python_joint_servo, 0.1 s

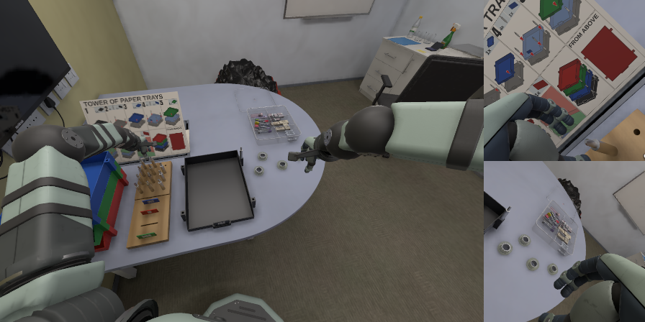R joints 147 20 46 116 46 -2 -5, 503 -98 309, 0 0 -100, 100 10 0, 30, tips 13 18 105, 20 60 105, 5 61 105, -9 34 55. L joints 113 38 4 62 11 -9 -17, 609 527 119, 1 0 -100, -88 -48 0, 36, tips 12 -16 104, 20 -64 105, 5 -63 105, -8 -34 55. Torso joints 726. Base. Camera 132 16 707, 65 12 -75, 19 -98 0
right.servo_j([2.564, 0.341, 0.800, 2.018, 0.798, -0.044, -0.088])
right.gripper.move(0.030)
right.move_thumb(0.013, 0.018, 0.105)
right.move_index(0.020, 0.060, 0.105)
right.move_middle(0.005, 0.061, 0.105)
right.move_ring(-0.009, 0.034, 0.055)
left.servo_j([1.966, 0.667, 0.078, 1.077, 0.184, -0.154, -0.296])
left.gripper.move(0.036)
left.move_thumb(0.012, -0.016, 0.104)
left.move_index(0.020, -0.064, 0.105)
left.move_middle(0.005, -0.063, 0.105)
left.move_ring(-0.008, -0.034, 0.055)
torso.move(0.726)
base.move(0.000, 0.000, 0.000)

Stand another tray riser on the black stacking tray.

right.servo_j([2.564, 0.340, 0.800, 2.016, 0.798, -0.044, -0.088])
left.servo_j([1.919, 0.662, 0.093, 1.055, 0.172, -0.140, -0.286])
left.gripper.move(0.032)
left.move_thumb(0.012, -0.019, 0.104)
left.move_index(0.020, -0.061, 0.105)
left.move_middle(0.005, -0.061, 0.105)
